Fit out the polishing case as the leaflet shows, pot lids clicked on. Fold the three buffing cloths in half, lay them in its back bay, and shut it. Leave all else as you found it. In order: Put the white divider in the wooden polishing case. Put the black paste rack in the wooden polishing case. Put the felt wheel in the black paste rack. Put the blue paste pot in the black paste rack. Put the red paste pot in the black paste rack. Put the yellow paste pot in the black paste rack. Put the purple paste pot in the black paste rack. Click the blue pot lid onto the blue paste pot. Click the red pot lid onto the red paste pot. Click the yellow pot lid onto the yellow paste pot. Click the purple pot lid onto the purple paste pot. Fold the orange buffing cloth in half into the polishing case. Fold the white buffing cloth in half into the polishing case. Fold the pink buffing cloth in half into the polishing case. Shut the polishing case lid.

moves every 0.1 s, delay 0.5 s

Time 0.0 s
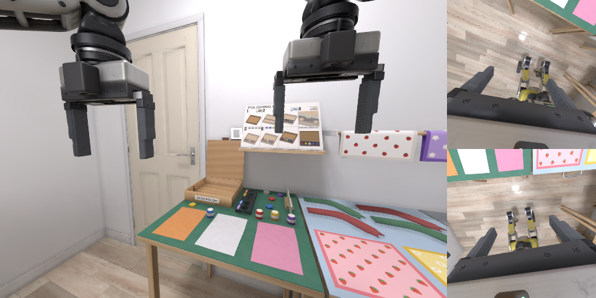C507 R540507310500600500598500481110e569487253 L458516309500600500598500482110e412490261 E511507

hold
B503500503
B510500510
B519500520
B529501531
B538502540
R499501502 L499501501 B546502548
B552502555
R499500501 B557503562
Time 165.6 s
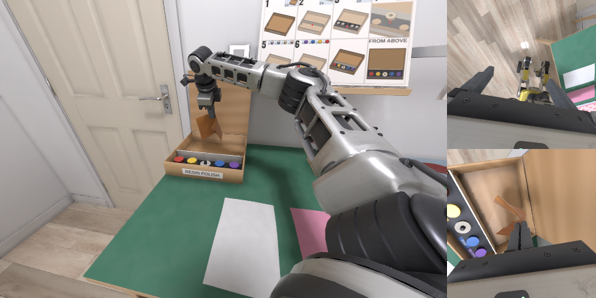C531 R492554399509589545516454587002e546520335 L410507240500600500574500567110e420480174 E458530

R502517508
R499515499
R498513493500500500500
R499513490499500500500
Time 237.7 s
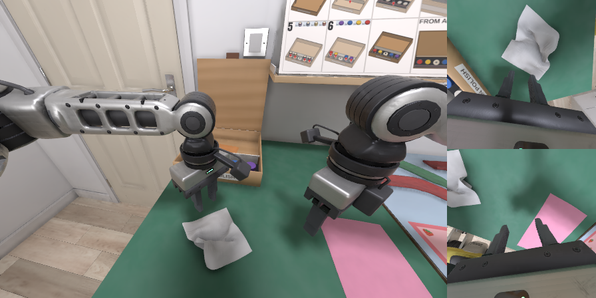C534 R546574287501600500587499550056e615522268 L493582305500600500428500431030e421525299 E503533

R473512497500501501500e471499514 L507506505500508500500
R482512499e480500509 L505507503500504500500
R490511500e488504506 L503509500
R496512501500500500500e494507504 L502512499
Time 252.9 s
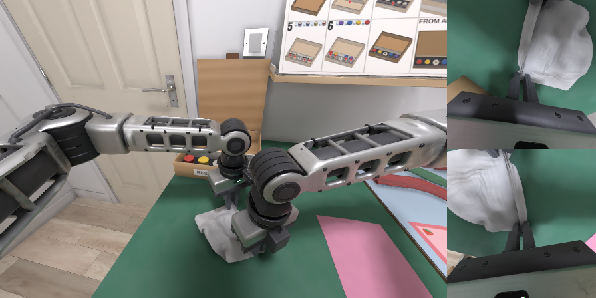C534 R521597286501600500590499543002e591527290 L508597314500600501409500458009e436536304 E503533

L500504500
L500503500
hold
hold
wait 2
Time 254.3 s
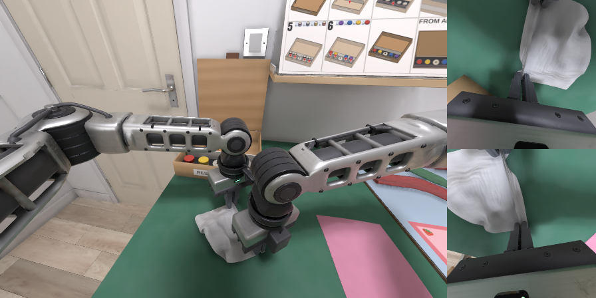C534 R521597286500600500590500543002e591527290 L508596314500600501409500458005e436536304 E503533

hold
R500503500
L501504501500500499490
L501503501
hold
R500503500499500500500 L501503501
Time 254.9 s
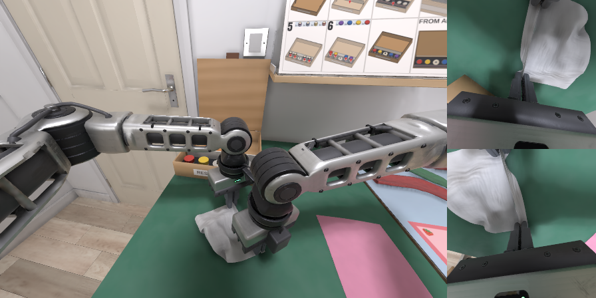C534 R521597286500600500590500543002e592527290 L508596314500600501409500458004e436535305 E503533

hold
hold
hold
hold
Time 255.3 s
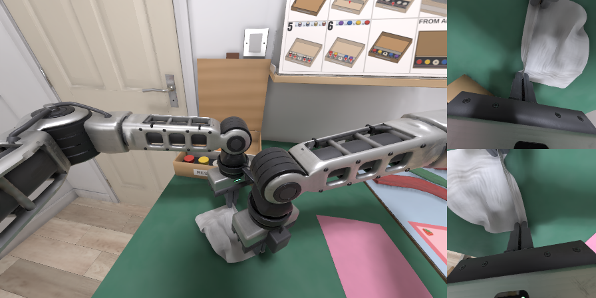C534 R521597286500600500590499543002e592527290 L508595314500600501409500458002e436535304 E503533

hold
hold
hold
hold
L501502501
L501503501
hold
hold
L501503501
hold
hold
hold
hold
L501504501
hold
L501503501
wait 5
L501504501
hold
L501503501
hold
hold
R499496499 L499497500499499500500
R498489498500498500500 L497491499499498500500
R496480497500497500500 L494483498500497500500
R495475497500496500500 L492477496500495500500
R495474497500494500500 L489476494499493500500
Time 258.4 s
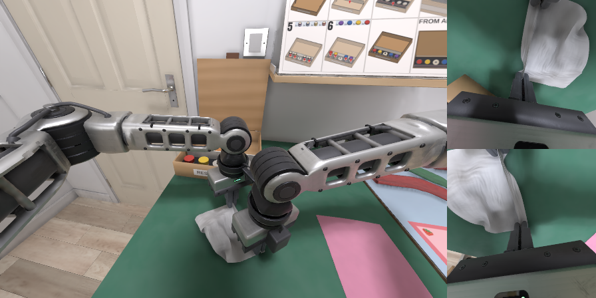C534 R521597286500600500590500543002e592527290 L508595314500600501409500458002e436535304 E503533

R495476497499493501500 L487476493499492501500
R494477497499491501500 L486478492499491502500
R494478497499489501500 L486479491499490502500
R494479497498489501500 L485479490498489501500e488485494
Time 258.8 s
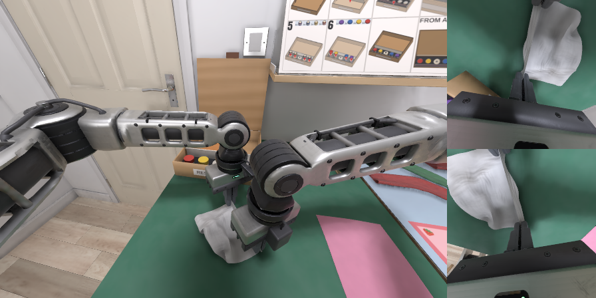C534 R520591285500600500589500545002e591524289 L506591313500600500410500455002e435533304 E503533

R494480497498489502500 L484479489498489501500
R494480496499489502500 L485480489499489502500
R494480496499489501500 L485480488499488502500
R494480496499488501500 L485480487498488502500
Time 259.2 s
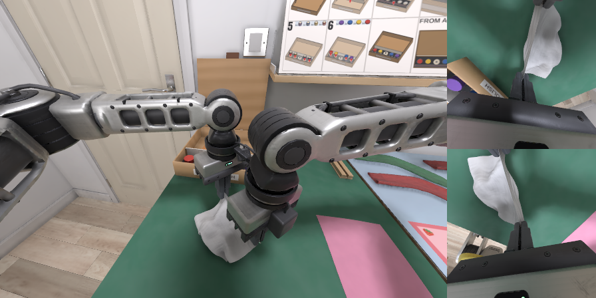C534 R518580284499600499584501555002e590520289 L501581310499600499417499445002e430528302 E503533

R494481496498488501500e495492499 L485481486498488501500
R494482496498488501500 L486483484498487501500
R493483495498487501500 L486483483498487501500
R493483494498487501500 L486483483498487502500
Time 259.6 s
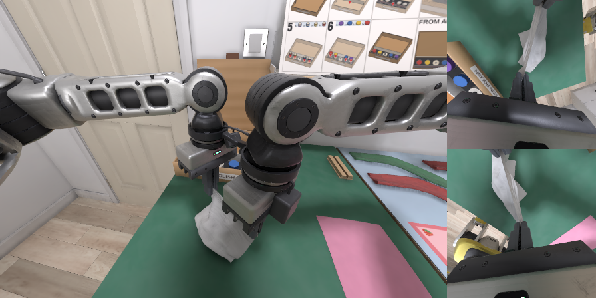C534 R515571283497600497573504568002e589517288 L494572305498600497427496432002e424523299 E503533

R493483495499487501500 L486483483498487501500
R493484495499487501500 L486483483498487501500
R492484495498487501500 L486484482497487501500e487488487
R492485495498486501500 L487485481497486501500
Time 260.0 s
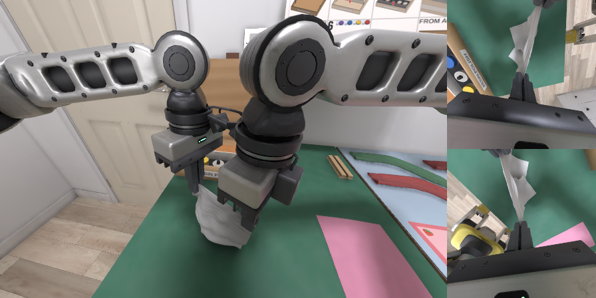C534 R512562281496600494559507580002e586514288 L488563299497600494442494419002e418518296 E503533

R492486494498486501500 L487486481498487501500
R493489496498490500500 L489489485498490501500
R495493497498493500500 L493493490498493500500
R498497499 L497497495499496500500
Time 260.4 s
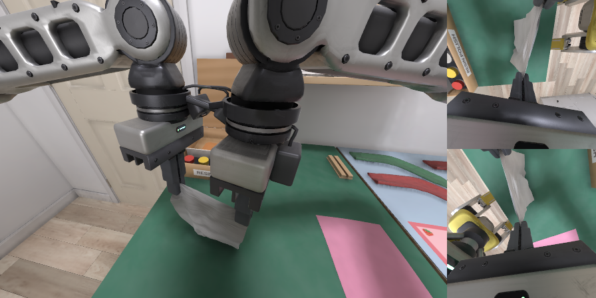C534 R509555278496600491541510591002e582512289 L481555291497600491459490409002e412514291 E503533

L499499499
R500500500
hold
L500500500
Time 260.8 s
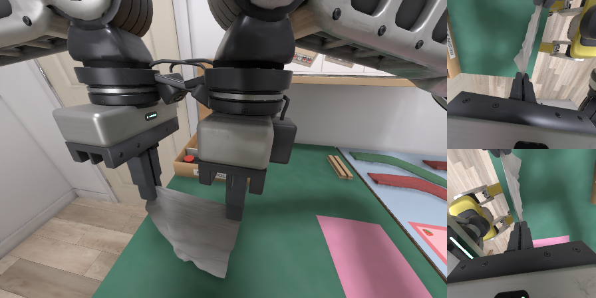C534 R506549276497599487523513596002e577511290 L476549283498599487477487403002e407510286 E503533

hold
hold
hold
hold
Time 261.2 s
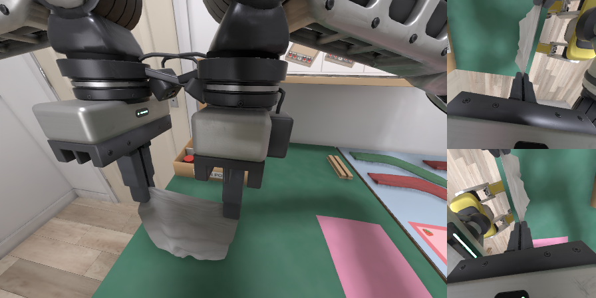C534 R505548276498599486520514597002e576511290 L475548282498599486481486403002e406510285 E503533

hold
hold
hold
hold
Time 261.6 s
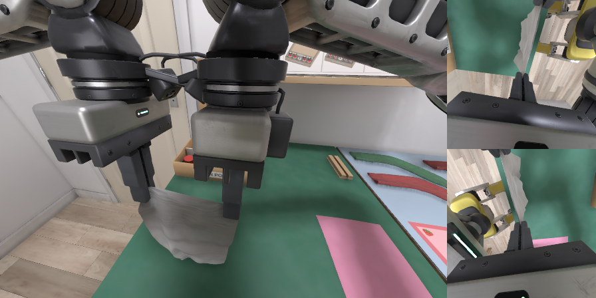C534 R505548276498599486520514597002e576511290 L475548282498599486481486403002e406510285 E503533

hold
hold
hold
hold
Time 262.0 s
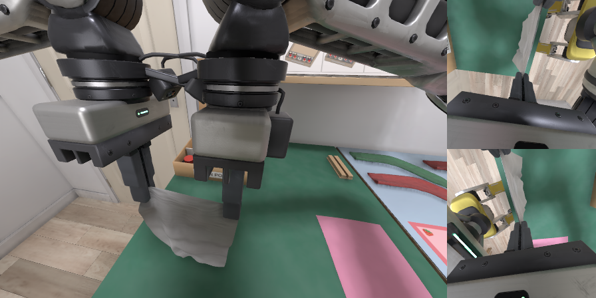C534 R505548276498599486520514597002e576511290 L475548282498599486481486403002e406510285 E503533

hold
hold
hold
hold
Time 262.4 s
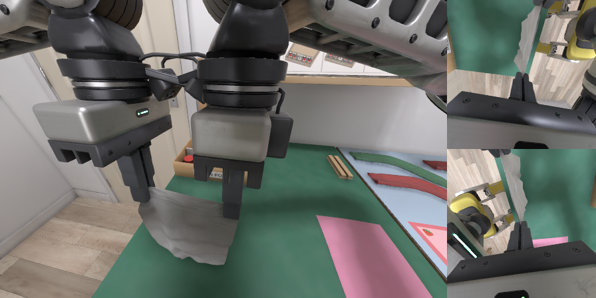C534 R505548276498599486520514597002e576511290 L475548282498599486481486403002e406510285 E503533

R501502505 L500502505
R502505511500499500500 L501505511
R503509517 L502509516500500501500
R504512520501500500500 L503511519
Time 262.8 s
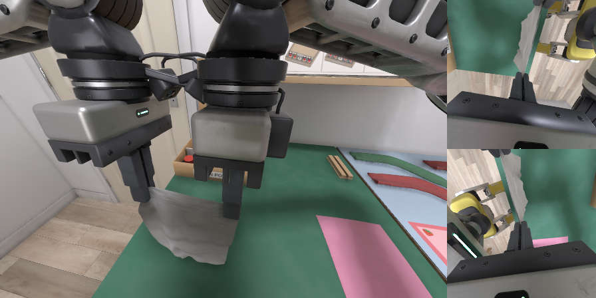C534 R505548276498599486520514597002e576511290 L475548282498599486481486403002e406510285 E503533

R504515520 L503514519
R503517519501500500500 L503516519
R503518518e505508501 L503517518501500500500
R503518517501500500500 L503518517
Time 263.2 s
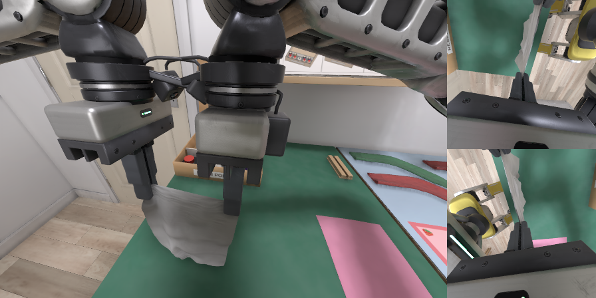C534 R505549278498599486519514597002e576512291 L475549285498599486481486403002e406511286 E503533

R503518517 L502519517501499500500e502507504
R503518517501500500500 L502518517
R503518517 L503518517502500500500
R503518517501500499500 L503518517
